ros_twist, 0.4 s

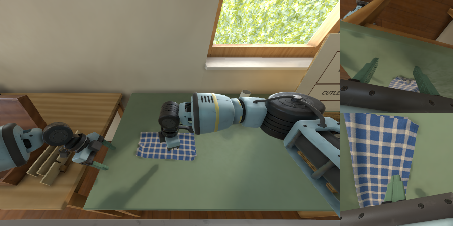R 450 -1 52, 0 0 -100, -96 -26 1, 0. L 409 272 34, 0 -48 -88, 100 1 0, 80. Base. Head 0 45. Camera 189 0 529, 71 0 -70, 0 -100 0

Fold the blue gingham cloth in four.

right_twist: {linear: {x: 0.006, y: -0.111, z: 0.000}, angular: {x: 0.01, y: -0.01, z: -0.45}}
right_gripper: {position: 0.000}
left_twist: {linear: {x: 0.000, y: 0.000, z: 0.000}, angular: {x: 0.00, y: 0.00, z: 0.00}}
left_gripper: {position: 0.080}
cmd_vel: {linear: {x: 0.000, y: 0.000}, angular: {z: 0.000}}
head: {pan: 0.00, tilt: 0.00}
